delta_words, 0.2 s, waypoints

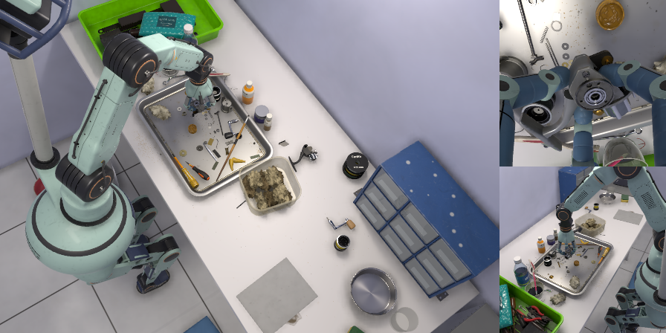R -76 1408 953, 0 100 1, -94 -1 35, 27, tips 0 -19 145, 20 12 145, -18 11 145. Camera 1513, 7 89 45, 100 -7 0

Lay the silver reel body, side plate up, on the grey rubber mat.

R right 20 up 20 near 40 cw 9 close 14t500511496i487491494m512494494
